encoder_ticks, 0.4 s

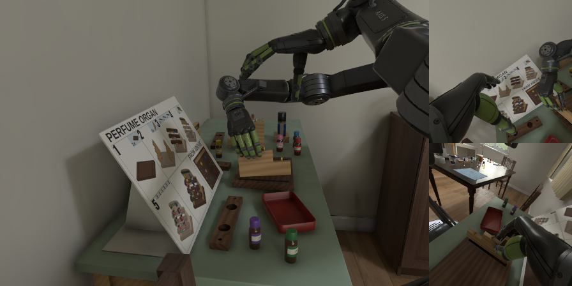R joints 74 12 -57 42 103 -100 -63, 527 -62 891, -34 3 -94, -15 98 8, 6, tips 15 36 125, 21 58 125, 4 56 125, -12 53 122, -28 53 109. L joints 91 39 -65 126 47 -91 73, 490 80 1103, 40 -13 -91, -91 10 -41, 96, tips 15 12 123, 21 -106 124, 4 -106 125, -13 -107 122, -28 -104 102. Torso joints 360. Base. Camera 491 733 1185, 19 -93 -31, -98 -18 -4
2887,2184,1401,2524,3221,915,1329,6,15,36,125,21,58,125,4,56,125,-12,53,122,-28,53,109,3088,2487,1306,3478,2579,1013,2875,96,15,12,123,21,-106,124,4,-106,125,-13,-107,122,-28,-104,102,360,0,0,2048

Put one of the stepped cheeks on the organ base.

2886,2188,1401,2527,3222,914,1330,0,14,46,122,21,52,124,4,52,124,-12,50,120,-28,53,109,3089,2487,1306,3478,2580,1013,2875,96,15,12,123,21,-106,124,4,-106,125,-13,-107,122,-28,-104,102,360,0,0,2048
